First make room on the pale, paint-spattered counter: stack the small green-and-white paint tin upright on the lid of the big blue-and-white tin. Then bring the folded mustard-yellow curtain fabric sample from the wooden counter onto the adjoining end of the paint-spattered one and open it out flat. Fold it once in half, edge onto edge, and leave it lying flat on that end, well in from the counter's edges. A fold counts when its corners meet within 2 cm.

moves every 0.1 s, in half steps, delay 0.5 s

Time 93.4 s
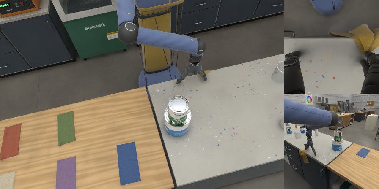C556 R564802479500600500599500516152t500396670i515607669m485603671e464677473

R502510487
R505510475
R505510469
R506510466
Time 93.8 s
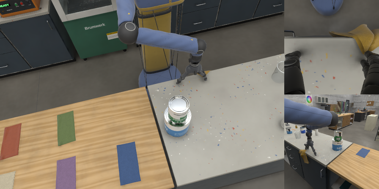C556 R564802479500600500599500516152t500396670i515607669m485603671e464677473

R506510466
R506510466
R506510466
R506510466
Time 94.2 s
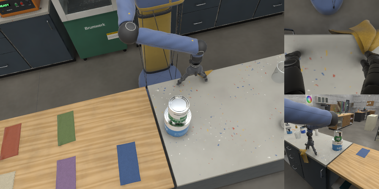C556 R565802476500600500599500516152t500396670i515607668m485603671e464677473

R506510466
R507510465
R509510458e525498502
R508510451e530494501
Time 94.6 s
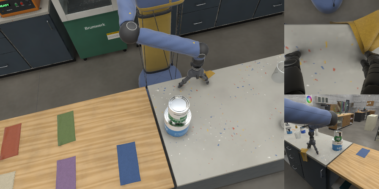C556 R566802469500600500599500516152t500396670i515607668m485603671e466676473

R509510448
R510510450
R511510448
R510510450
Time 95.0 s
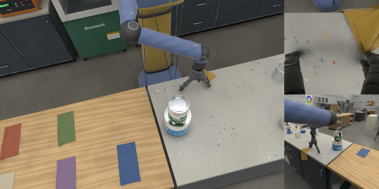C556 R568802462500600500599500516152t500396670i515607668m485603671e468676473

R510510450
R509510448
R509510448
R510510450
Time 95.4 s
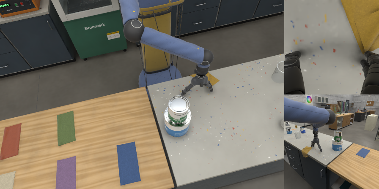C556 R570802453500600500599500516152t500396670i515607668m485603671e472674473

R510510450
R510510450
R510510450
R510510450e556504513
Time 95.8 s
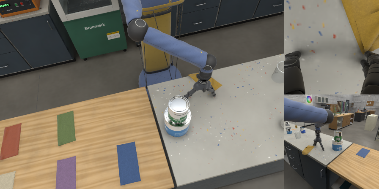C556 R572802441500600501599500516152t500397670i515607668m485603671e478674474

R510510453
R508510459
R505508478
R501508492
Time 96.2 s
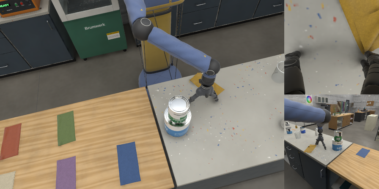C556 R575802431500600501599500516152t500396670i515607668m485603671e485674475

hold
hold
R500498500
R500484500
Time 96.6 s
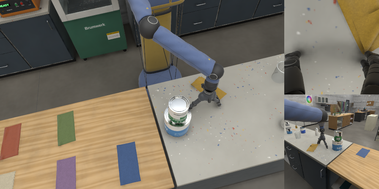C556 R577802423500600501599500516152t500396670i515607668m485603671e493674477

R500464500
R500446503t500496497i500499500m500502498
R500446506t500490492i500507494m500508493
R501462507m500508494
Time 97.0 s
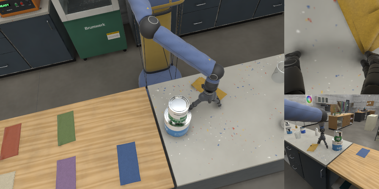C556 R577802421500600500599500516152t500397670i515607668m485603671e494674478

R503478503
hold
hold
hold
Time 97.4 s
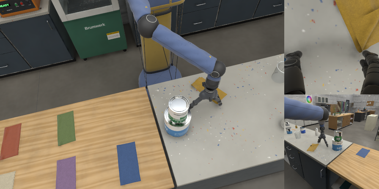C556 R577796421499600500599501516152t500399671i515602671m485601672e491670476

hold
hold
Rt500501501i500499501
Rt500505504i500495504m500495503
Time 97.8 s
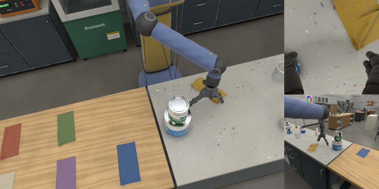C556 R577791421499600500599501516152t500390664i515609665m485609666e491667475

Rt500512509i500488509m500489508
Rt500516511i500484511m500484511
Rt500514509i500485509m500486509
Rm500490506
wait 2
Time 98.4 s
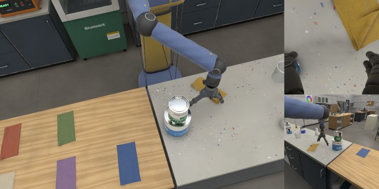C556 R577791421499600500599501516152t500391665i515608666m485608666e491667475

hold
R500496521500496500500t500508500i500490501m500491500
R499494543500492500500t500512500i500487501m500488500
R497492571500484500500i500488500m500489500e469492492
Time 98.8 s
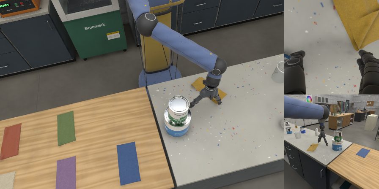C556 R577791421499600500599501516152t500407676i515592677m485592677e491667475

R496492592500480500500t500508499i500490499m500489499e465488490
R497490608500476500500t500507500i500490500m500489500
R498490612501476502500t500507500i500489500m500489500
R498488612501474502500t500507500i500488500m500488500
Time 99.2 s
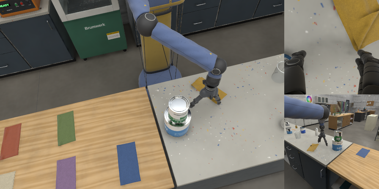C556 R577791422499600500599501517152t500410677i515588678m485588678e490667475

R499490613501474502500t500507500i500489500m500488500
R498490609501476502500t500507500i500489500m500488500e483496499
R497492602503478500500t500508500i500488500m500488500e496494498
R499492579503482500500t500509500i500488500m500488500e494496500
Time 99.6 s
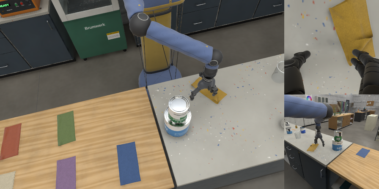C556 R576789440499600499595501530126t500423677i515572678m485572678e480664473

R500496555501488502500t500509500i500488500m500488500
R500496528501494502500t500509500i500495500m500495500
Rt500509500i500495500m500495500
Rt500509500i500496500m500497500
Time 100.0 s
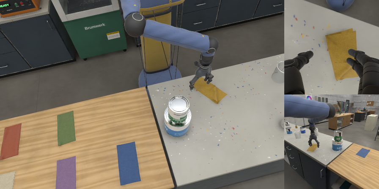C556 R574788463499600498588502547104t500432677i515559678m485558678e475663472

Rt500511500
Rt500503499i500496499m500496499
R501498504t500512498i500489498m500488498
Rt500502500i500498500m500498500
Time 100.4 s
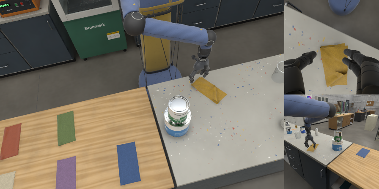C556 R574787475499600498583502555080t500442677i515546678m485545678e474662472

R501500504t500512498i500494499m500494499
Rt500498501i500506501m500506501
hold
Rt500495501
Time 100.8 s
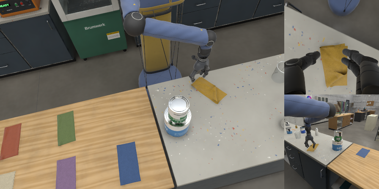C556 R574787475499600499583502555066t500453677i515542678m485542678e474662472

Ri500502500
R504498502500502500500t500493500i500507500m500508500
R508498501500508500500t500485500i500515500m500516500
R513500500500516500500t500477500i500523500m500523500
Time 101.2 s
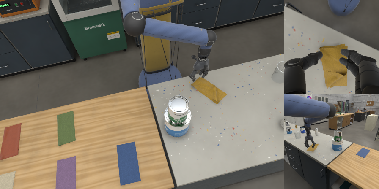C556 R574787475499600499583502555052t500461676i515537677m485536677e474662472

R517500499500526500500t500473500i500527500m500526500e520502502
R521500498500532500500t500473500i500524500m500527500e525488502
R524498498500534500500t500480500i500519500e531486503
R524500498500536500500i500513499m500512499e529502504
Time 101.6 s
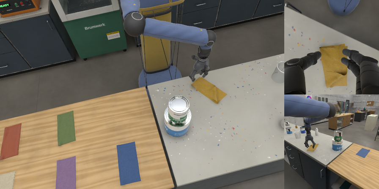C556 R574787475499600499584502555065t500456677i515543678m485543678e474662472

R524502498500536500500t500495499
R523500496500536500500
R523502496498536501500t500499500i500501500
R524502498498536501500m500501500e526510506
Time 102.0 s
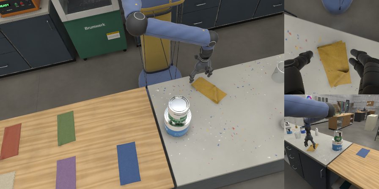C556 R577787474499600499592501540124t500426677i515572679m485572679e478662472

R526500497500536500500e528492505
R526500497500536500500e525488505
R526502497499536498500e525502505
R524502498497536500500
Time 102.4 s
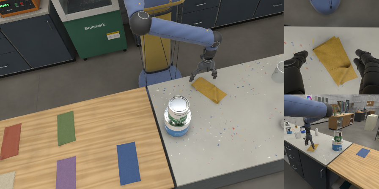C556 R581788473499600500598501518147t500414677i515584678m485583678e482663473

R523500496500538500500
R524500498500536500500
R526502497500536500500
R524502498498536501500e523512509
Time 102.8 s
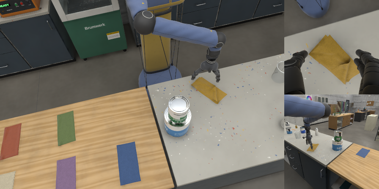C556 R587789472498600501599502487149t500414677i515585678m485585678e488663474

R524502498498536501500e528492508
R524500498499534498500e531490505
R524500498500534500500e525502508
R519500497500530500500
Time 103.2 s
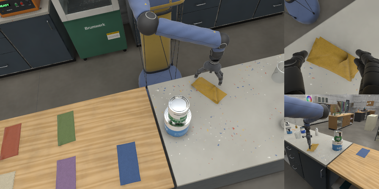C556 R591789471498600501593502464149t500414677i515585678m485585678e492666476

R514500498500520500500
R508500501499512498500
hold
hold
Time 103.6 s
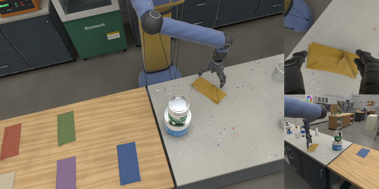C556 R597790470498600501579502438148t500414677i515585678m485585678e497666477

hold
hold
hold
R501498502
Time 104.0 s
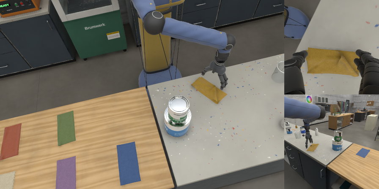C556 R600791469499600502568502427148t500414677i515585678m485585678e499668478

R502496499
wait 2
R501498504
hold
R501508504
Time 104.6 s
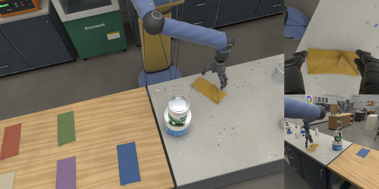C556 R600791469499600501567501426148t500414677i515585678m485585678e499668478

R503522503
R503532503497500500500
R503532503
R503528503
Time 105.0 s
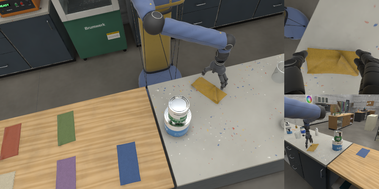C556 R600790469499600501567501426148t500414677i515585678m485585678e499668478

R500522503
R500514503
hold
hold
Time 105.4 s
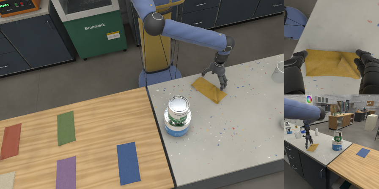C556 R600795469499600501567501426148t500414677i515585678m485585678e500670479

R501504502
hold
Rt500495500i500505500m500505501
R500504503
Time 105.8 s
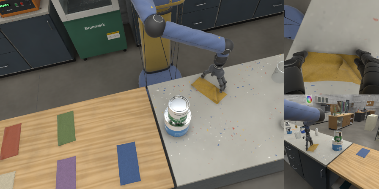C556 R600799469499600500567500426149t500414677i515585678m485585678e500673479

Rt500495499m500505500
hold
hold
Rm500499501
hold
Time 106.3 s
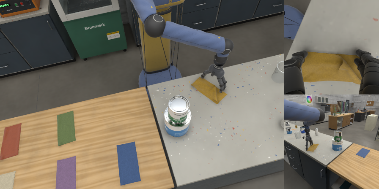C556 R600800469500600500567500426150t500413677i515585678m485585678e500674480

Rt500501501m500498501
hold
R500504503502496499500m500497501
R495504504500490500500t500502501e500496500
R488504507501482502500m500496501e499490498
R482504510500472500500t500503501
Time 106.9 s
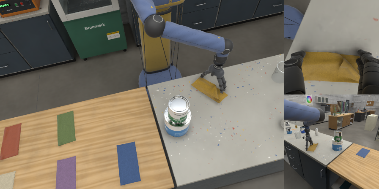C556 R600800469500600499567500426152t500407676i515590678m485592678e500674479

R478504511500464500500t500503501
R475504511500460500500t500503501m500495501
R474504509500460500500
R472504508500460500500
R472504508500460500500t500502501m500496502
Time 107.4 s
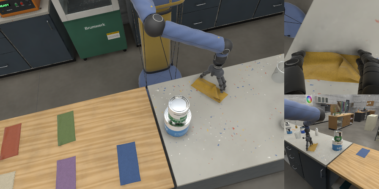C556 R599800469500600500571500429152t500407676i515590678m485592678e500672479

R472504508500460500500e486480493
R473504505500460500500
R473504505500458500500
R471504503502458499500
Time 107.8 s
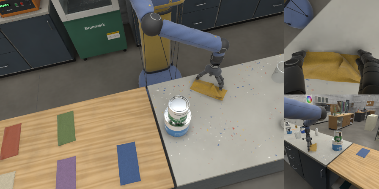C556 R594800471500600500588500452152t500409677i515590678m485590678e496669477

R471506503503460500500
R472506500501460502500t500502500
R473504499500460500500
R473504499500460500500t500501500e483482496
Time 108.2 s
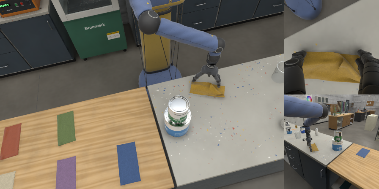C556 R589800472500600499598500478152t500409677i515590678m485590678e493664476

R472504498500460500500m500495502e489478496
R475504498501458502500
R475504495501458502500
R476504494501460502500
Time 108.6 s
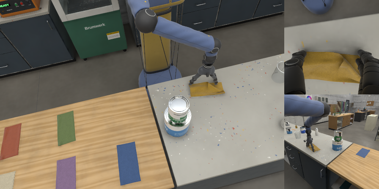C556 R583800471500600500600500507152t500409677i515590678m485590678e489660474

R476504494500460500500m500495502
R476504494500460500500
R476504494501460502500t500500501e497482500
R479504491501460502500e504484499
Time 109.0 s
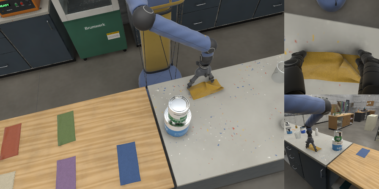C556 R578800471500600499595500531152t500410676i515590678m485590678e486655473

R482504491500458500500e502484499
R481504490500458500500
R481504490500460500500
R484504490501460502500e496502498
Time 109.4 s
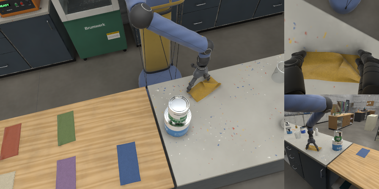C556 R573800469500600499580500560152t500409676i515590678m485590678e484651472

R485504492501460502500t500502500e486518496
R487506490500460500500
R487506490500460500500t500502500
R489504491500460500500e490512498
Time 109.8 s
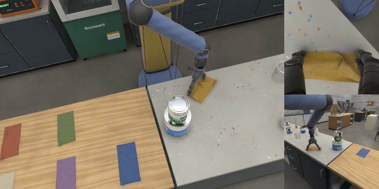C556 R570800466500600499560500580152t500408677i515590678m485589678e483646472

R492504491498460501500t500502501e489522496
R492504494498466501500
R493504495501474502500
R496504498500484503500
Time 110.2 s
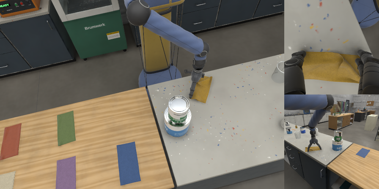C556 R567800464500600500535500593152t500408676i515590678m485589678e481646472

R500504500498492501500
Rm500497501
hold
hold
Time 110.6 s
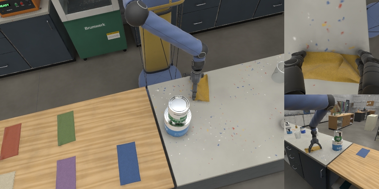C556 R565800461501600500510500600152t500409676i515590678m485590678e478647471

R498486501
R500468500t500505500i500495500m500495500
R506456495500492500500t500512500i500487500m500489499
R511456491500484500500i500488500
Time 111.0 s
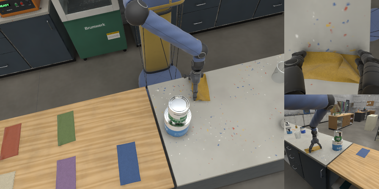C556 R564800461500600500503500600152t500409677i515590678m485589678e479646471

R512468487500474500500t500509499i500489499m500490499
R512482487500468500500t500506500i500489500m500489500
R511492488500464500500t500506500i500488500m500488500e518498503
R511494485498462501500t500506500i500487500m500488500e511512501
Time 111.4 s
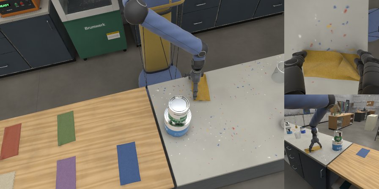C556 R564796460500600499502501600150t500413677i515587678m485584679e478644471

R513494484498462501500t500507500i500488500m500488500
R513496484500464500500t500508500i500488500m500488500
R514494483500464500500t500508500i500488500m500488500
R514494483500464500500t500509500i500488500m500488500e518508503
